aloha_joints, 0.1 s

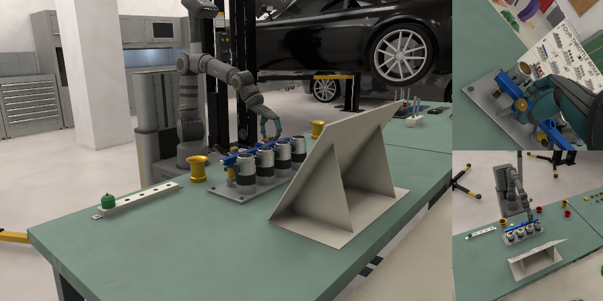R joints 28 -13 27 118 13 37 -11, 455 27 122, 1 0 -100, 100 5 1, 33, tips 13 17 105, 18 62 105, 3 62 105. Torso joints 431. Base. Camera 1188 -921 419, -68 68 -28, 71 70 -4
[0.496, -0.230, 0.464, 2.062, 0.224, 0.640, -0.191, 0.41, 0.013, 0.017, 0.105, 0.018, 0.062, 0.105, 0.003, 0.062, 0.105, 0.431, 0.000, 0.000, 0.000]

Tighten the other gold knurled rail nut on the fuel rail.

[0.495, -0.237, 0.465, 2.067, 0.226, 0.641, -0.190, 0.38, 0.013, 0.019, 0.105, 0.018, 0.060, 0.105, 0.003, 0.062, 0.105, 0.431, 0.000, 0.000, 0.000]
